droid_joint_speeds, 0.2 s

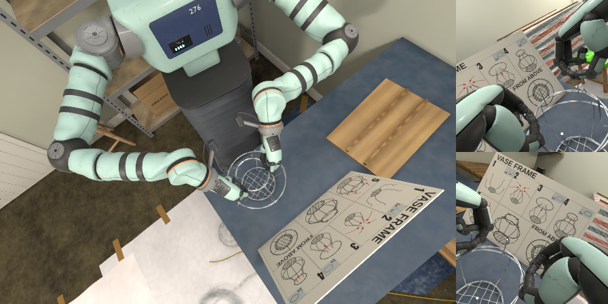R joints 70 53 -71 103 78 -55 77, 501 -60 1012, -15 34 -93, 96 29 -5, 0, tips 15 33 90, 17 43 92, 5 37 57. L joints 54 38 -57 113 54 -88 112, 475 28 1001, 7 -36 -93, -100 -2 -6, 0, tips 15 -34 91, 16 -41 91, 6 -37 57. Torso joints 324. Base. Camera 663 -32 1652, -40 -3 -92, 40 89 -20

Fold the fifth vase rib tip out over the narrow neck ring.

[-0.04, 0.02, -0.01, -0.10, 0.05, 0.07, -0.19, 1.00, 0.010, 0.063, -0.049, 0.015, -0.059, -0.055, 0.000, 0.000, -0.011, 0.00, 0.00, 0.00, -0.01, 0.00, 0.01, -0.01, 1.00, 0.000, 0.001, 0.000, 0.000, -0.004, 0.003, 0.000, 0.000, -0.007, 0.000, 0.000, 0.000, 0.00]
